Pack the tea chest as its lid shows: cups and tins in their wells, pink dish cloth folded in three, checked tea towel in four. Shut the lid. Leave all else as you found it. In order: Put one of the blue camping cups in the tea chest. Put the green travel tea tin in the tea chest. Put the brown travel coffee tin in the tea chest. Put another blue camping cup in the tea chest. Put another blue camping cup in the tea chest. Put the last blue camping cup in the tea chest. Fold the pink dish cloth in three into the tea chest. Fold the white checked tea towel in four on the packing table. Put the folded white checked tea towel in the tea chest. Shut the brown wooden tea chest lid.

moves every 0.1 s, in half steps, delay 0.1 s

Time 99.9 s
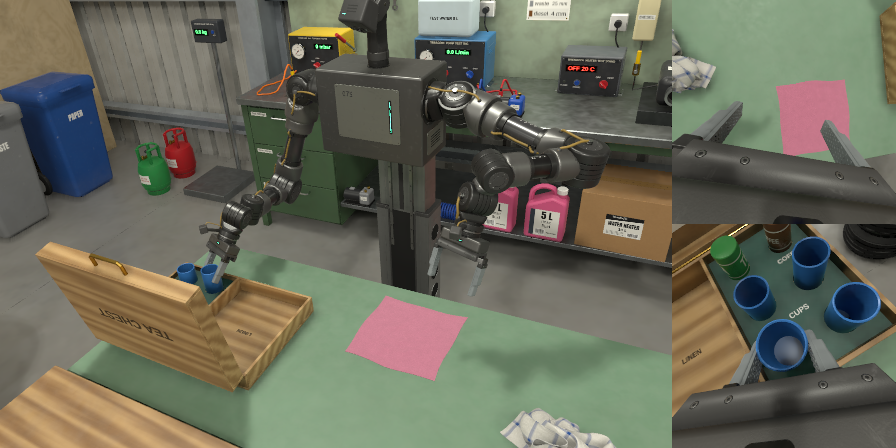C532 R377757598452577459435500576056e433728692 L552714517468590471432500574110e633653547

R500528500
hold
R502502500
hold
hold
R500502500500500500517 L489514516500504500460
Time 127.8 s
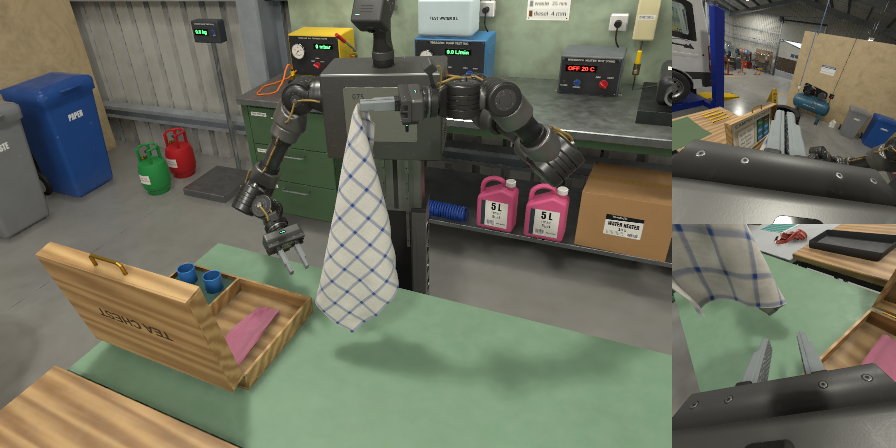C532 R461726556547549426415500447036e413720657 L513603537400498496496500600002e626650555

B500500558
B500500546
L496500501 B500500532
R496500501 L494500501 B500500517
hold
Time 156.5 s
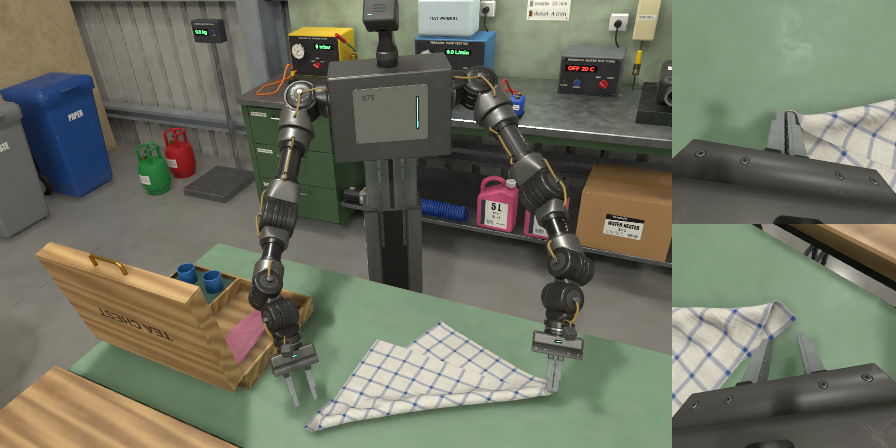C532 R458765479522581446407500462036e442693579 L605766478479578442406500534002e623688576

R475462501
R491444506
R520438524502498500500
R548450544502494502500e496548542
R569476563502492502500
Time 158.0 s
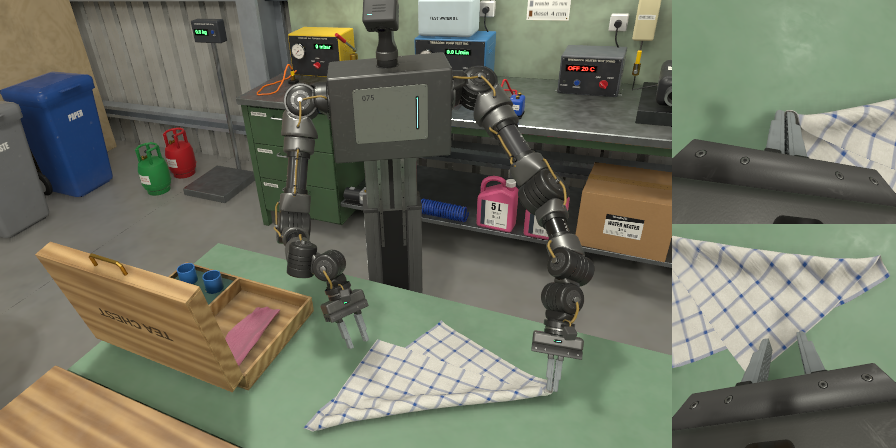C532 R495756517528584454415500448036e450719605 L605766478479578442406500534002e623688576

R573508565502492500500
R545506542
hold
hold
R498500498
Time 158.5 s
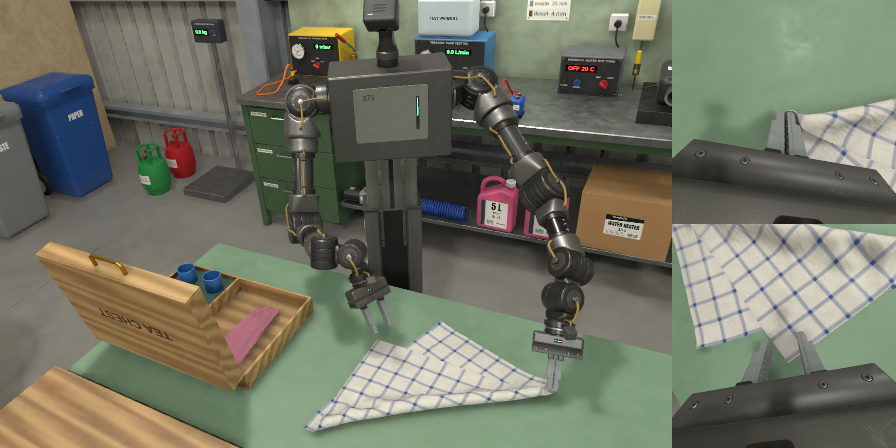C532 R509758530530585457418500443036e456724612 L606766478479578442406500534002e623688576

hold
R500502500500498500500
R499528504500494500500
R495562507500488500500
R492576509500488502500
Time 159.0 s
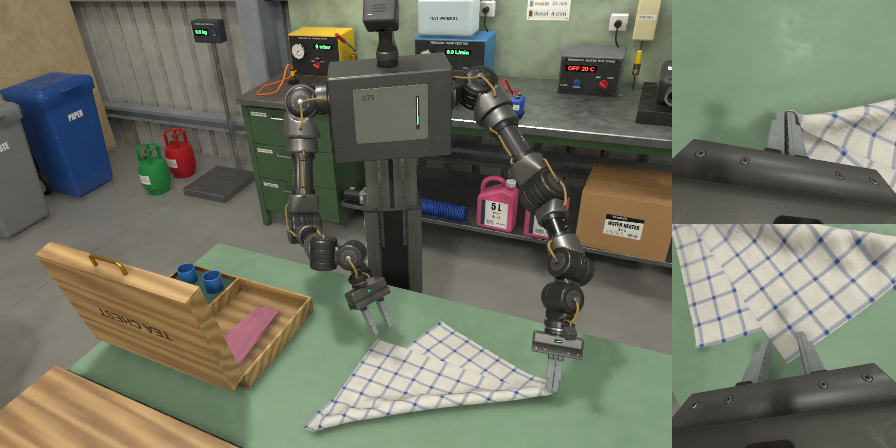C532 R509761530531585458419500441036e453724613 L606766478479578442406500534002e623688576

R491564504500490500500
R495542503
R500530502500498500500
R502516502
hold
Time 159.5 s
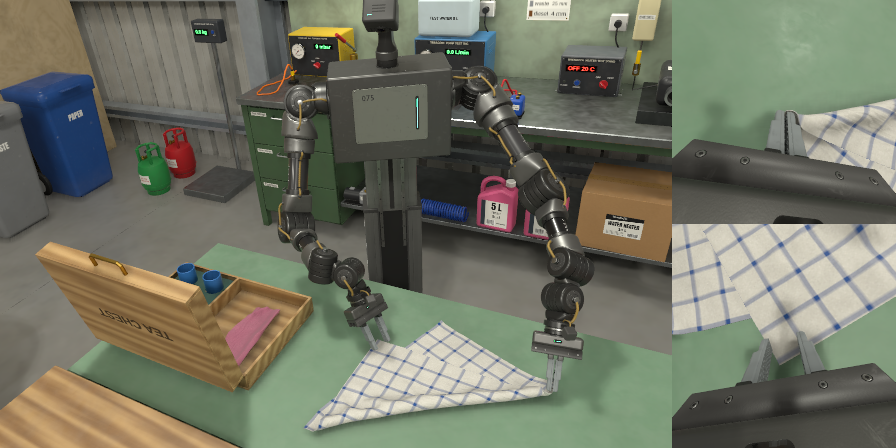C532 R508774531533585460423500436036e449724614 L605766478479578442406500534002e623688576

R498506502
hold
hold
R498506502502500500490
R496504501502500500490
R493504503502500500490
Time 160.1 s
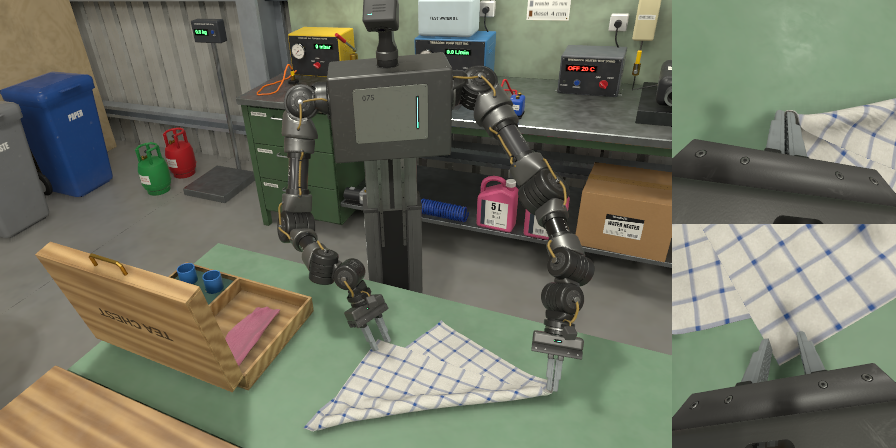C532 R508774531534585460423500436036e449724614 L605766478479578442406500534002e623688576

R493504503500500502490
R495506503500500502490
R497506504502500500490
R498504502502502500490
R498504500502502500492
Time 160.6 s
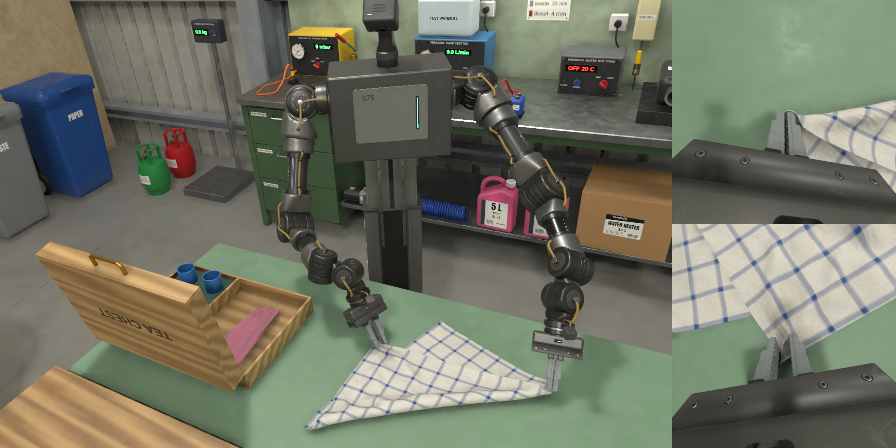C532 R507774531533585459423500436016e449724614 L605766478479578442406500534002e623688576

R500506502500500500494
hold
R500504502502500500495
hold
hold
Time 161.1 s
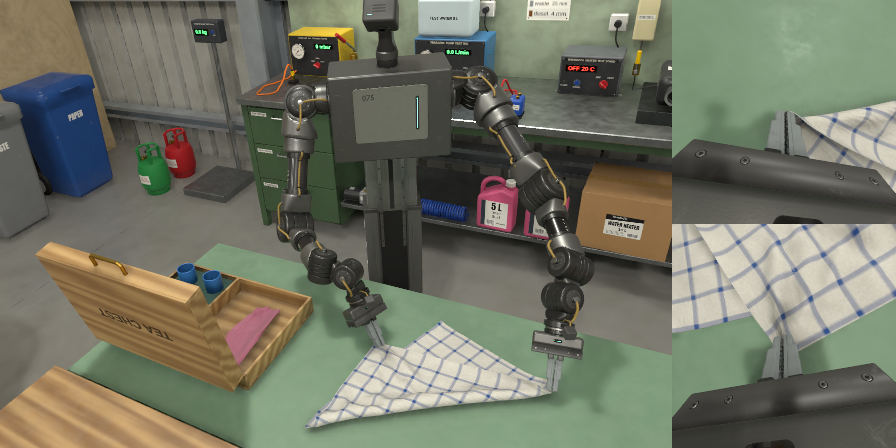C532 R507774531533585459423500437003e448724615 L605766478479578442406500534002e623688576

hold
hold
R500460502 L500454500
R500414502500500500500 L500410502
R497388505495500497500 L500386510498504500500e579472522
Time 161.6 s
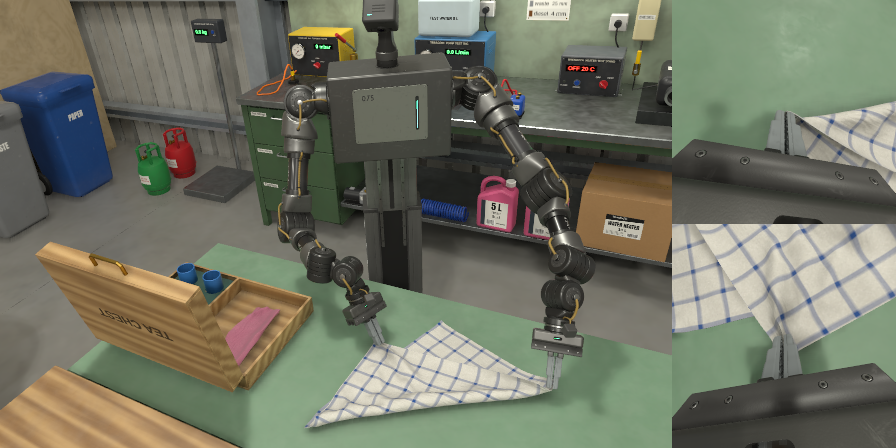C532 R507766531534585460423501437002e450724613 L605758477479578442406500534002e629687578

R491396515491500494500 L497400524495508503500e571476524
R486408522482500486500 L493414535491514506500
R483422525475500481500 L487426542487520512500
R480432531470502476500 L486436550485524513500
R479432533468502475500 L485438554483524513500
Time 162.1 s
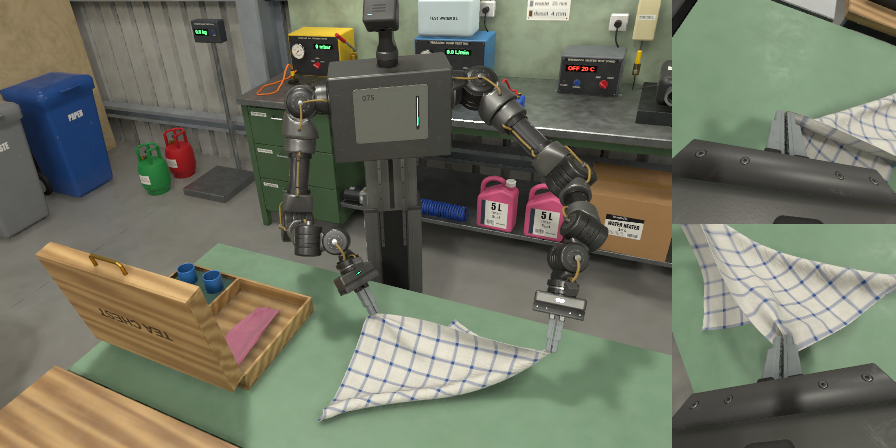C532 R504745536543573447422500437002e448726621 L603737486467572439411498545002e647684588

R479432535466502475500 L487440556483524513500
R477430534466500475500e486520601 L487440556483526513500
R475428536467500473500e495516599 L487440556483526513500
R475428536467502473500e499512596 L487440556483526513500
R475430536466502475500e502510592 L487438556483524513500
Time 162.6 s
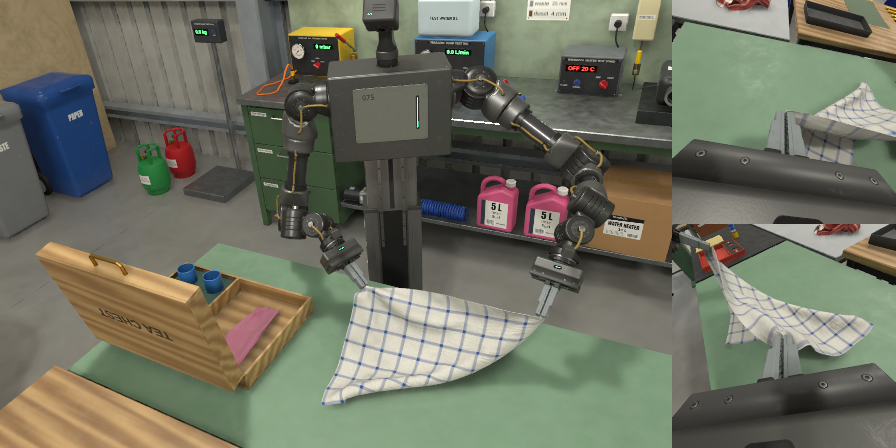C532 R499729544555548432422500437002e444730640 L600724499449560438421497562002e657683598

R475428536466502475500e506506585 L486438558483524513500
R475426536469500473500 L486438560483524513500
R475428536472496476500 L486438558483524513500
R474424538479482482500 L486434560484524517500
R476422540487470485500 L486432562486522522500
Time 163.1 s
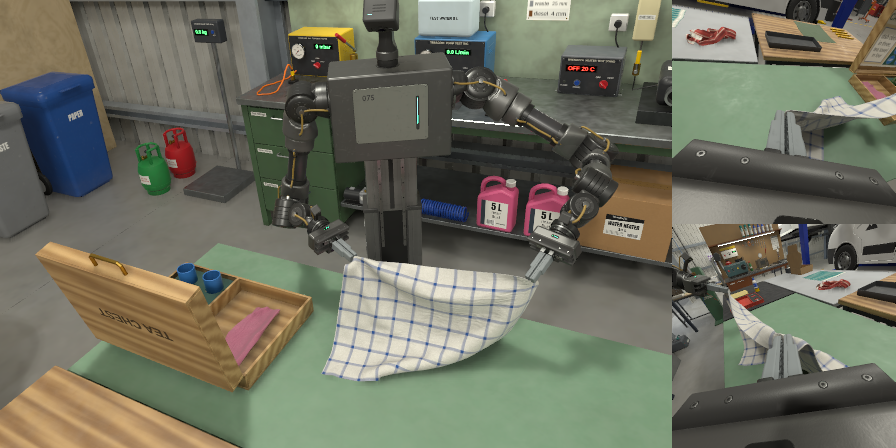C532 R492709554565515425424500435002e439730659 L597706515429542443437500578002e669680612

R475422542492462488500 L483430564487520524500e533482551
R475424542496460491500 L483428566487520526500e529482549
R475422542495460493500 L484428568485520526500e526482546
R475420542494460491500 L487430567485520526500
R475420542494460491500 L489428567485520526500
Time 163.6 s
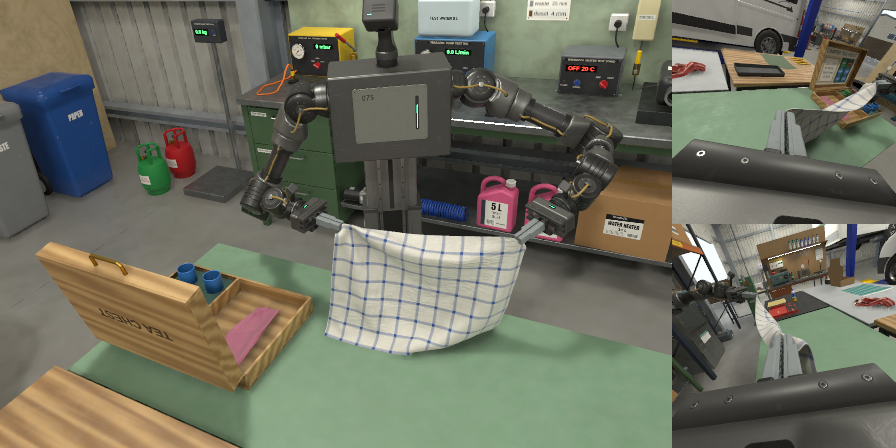C532 R487692563584507447447502415002e416721652 L593690530415522451450498586002e675676622

R473420542494460491500 L489428567487520526500
R471420541494460491500 L486428569487520526500
R474426538496462491500e457460461 L488432563487520524500
R483450525497474493500 L492456541491514515500
L499482516
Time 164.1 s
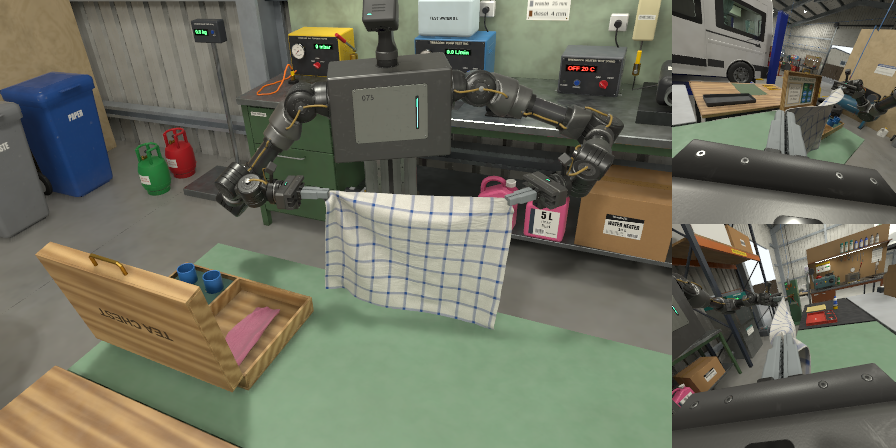C532 R480672574598498478478500402002e399707641 L590672547406498466466500594002e680672633

hold
hold
hold
R500500502
hold
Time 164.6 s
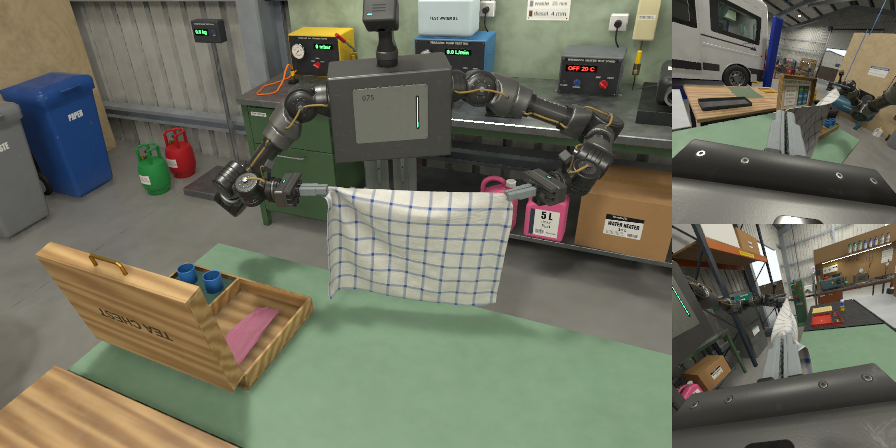C532 R480672574598497479479500402002e399707641 L590672547406498466466500594002e680672633

L498500502
L498500502500500502500
hold
hold
hold
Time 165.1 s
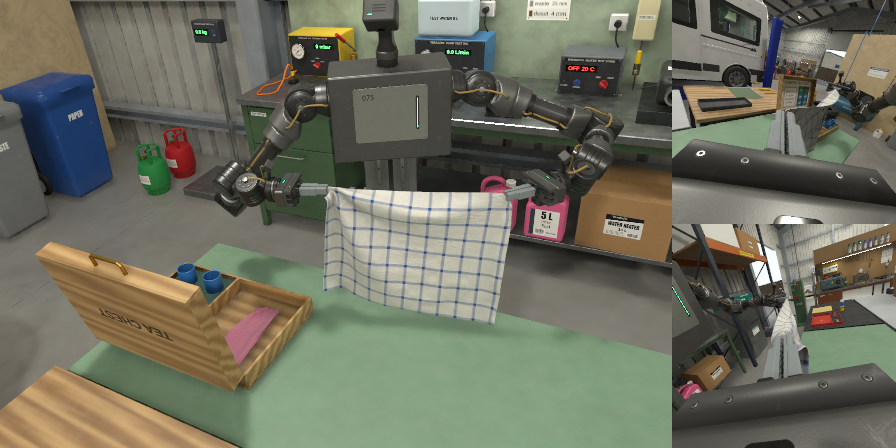C532 R480672574598497479479500402002e399707641 L590672547406497466466500594002e679673633

hold
hold
hold
hold
hold
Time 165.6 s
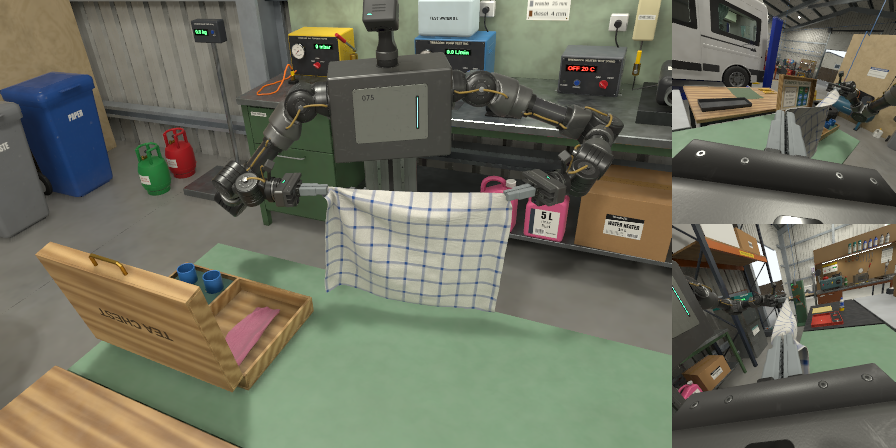C532 R480672574598497479479500402002e399707641 L590672547406497466466500594002e679673633

hold
hold
hold
hold
hold
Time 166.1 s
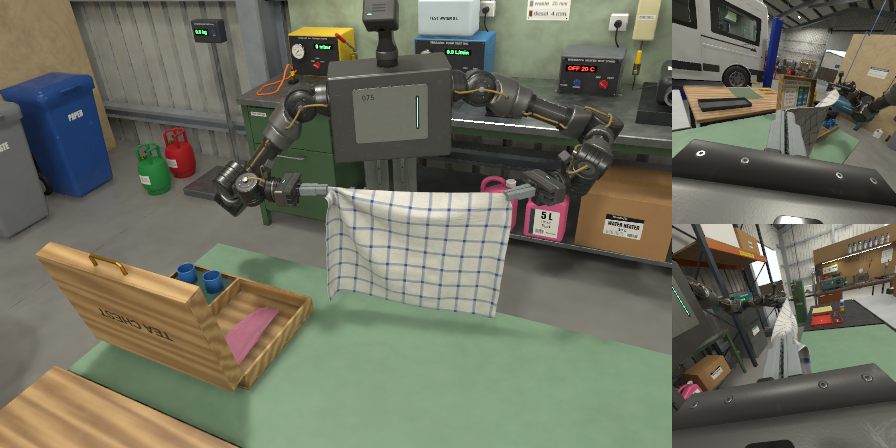C532 R480672574598497479479500402002e399707641 L590672547406497466466500594002e679673633

hold
hold
hold
hold
hold
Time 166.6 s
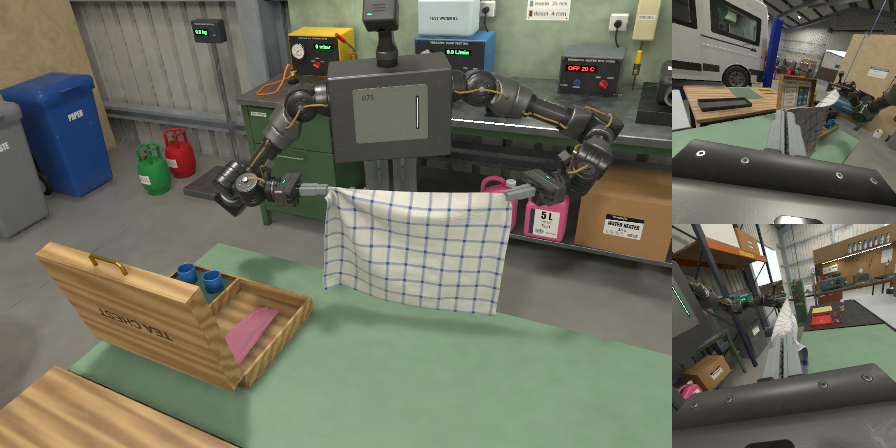C532 R480672574598497479479500402002e399707641 L590672547406497466466500594002e679673633

hold
hold
hold
hold
hold
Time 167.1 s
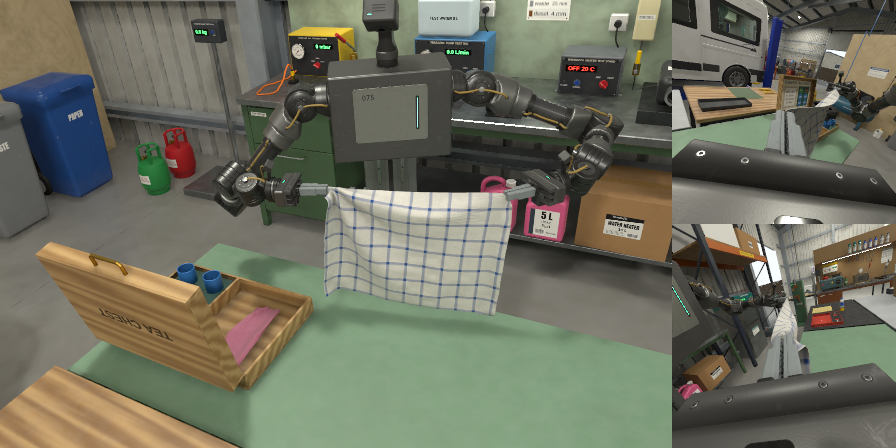C532 R480672574598497479479500402002e399707641 L590672547406497466466500594002e679673633

hold
hold
hold
hold
hold
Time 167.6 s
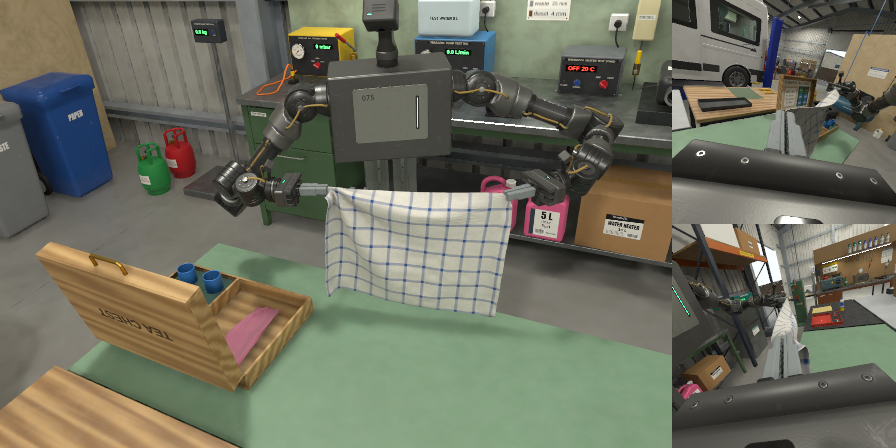C532 R480672574598497479479500402002e399707641 L590672547406497466466500594002e679673633

hold
hold
hold
hold
hold
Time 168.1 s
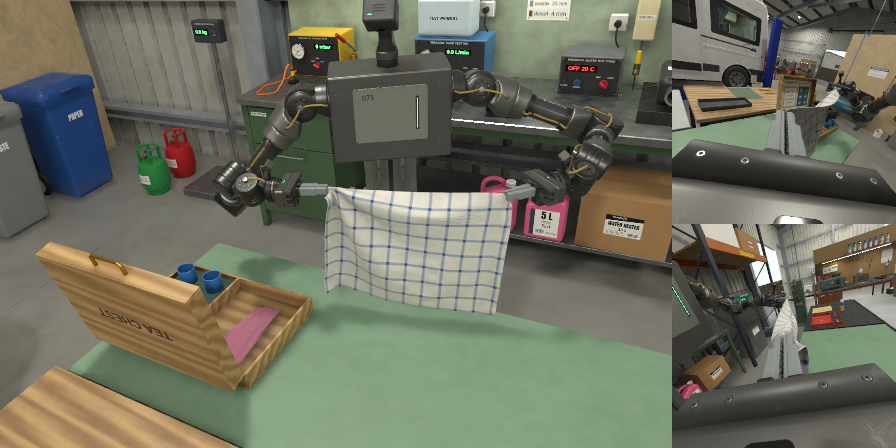C532 R480672574598497479479500402002e399707641 L590672547406497466466500594002e679673633

hold
hold
hold
hold
hold
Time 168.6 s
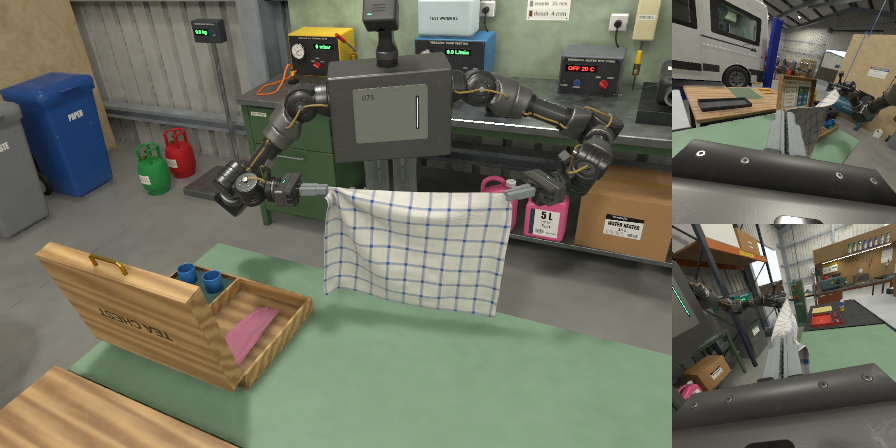C532 R480672574598497479479500402002e399707641 L590672547406497466466500594002e679673633

hold
hold
hold
hold
hold
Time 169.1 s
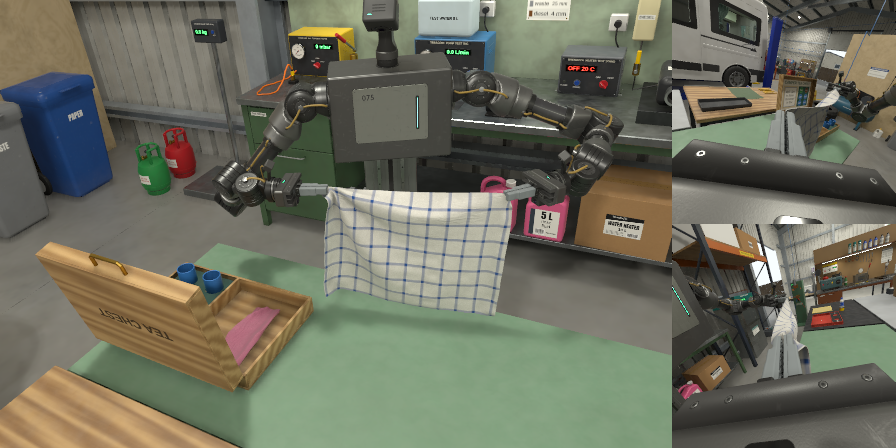C532 R480672574598497479479500402002e399707641 L590672547406497466466500594002e679673633

hold
hold
hold
hold
hold
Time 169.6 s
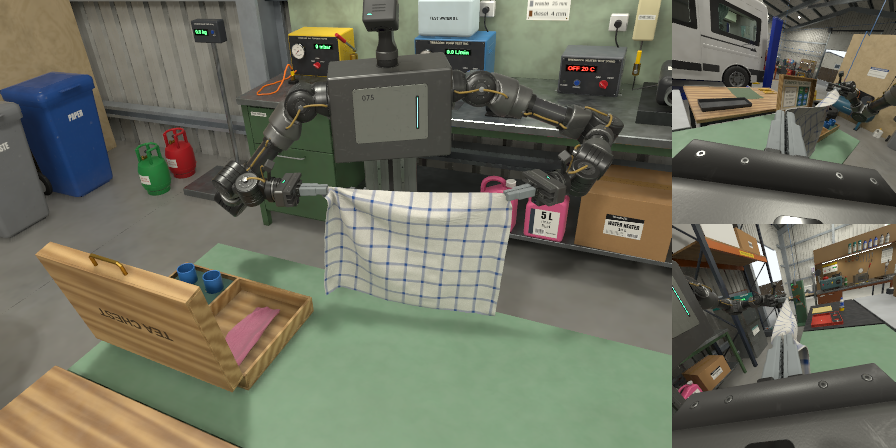C532 R480672574598497479479500402002e399707641 L590672547406497466466500594002e679673633

hold
hold
R497540483502512509500 L495542483504494491500
R493580464505526517500 L491580465508486481500
R489596445508532522500 L484594446509484477500
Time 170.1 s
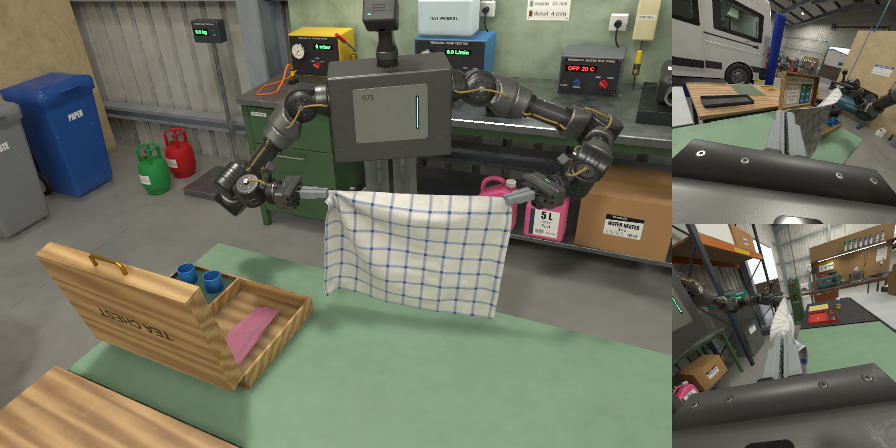C532 R480677572597501474474500403002e399708642 L589677545407501464464500593002e679673632

R485582432510530522500 L481580433509486477500
R480562416512524523500 L478562416510492480500
R476546404512520521500 L476546404510494482500
R474534395512518521500e501484421 L474534397510496482500
R474532395512518521500 L472530396510496482500
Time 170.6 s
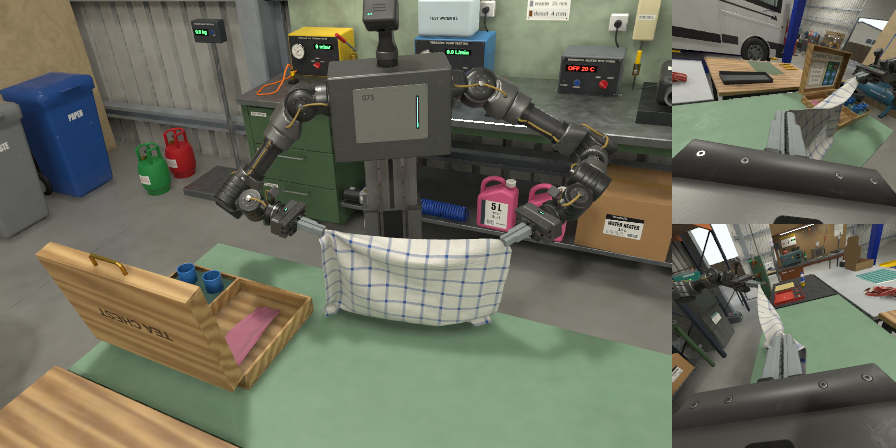C532 R475694550586523454453502412002e401707634 L583694523412521457456500590002e668682613

R476528397510518520500 L473528399508496481500
R475528401511518518500 L475528401508496481500
R475528401513518519500 L475530401508496481500
R475532401513518519500 L473532401510494482500
R476542404513518519500 L474544403510492482500
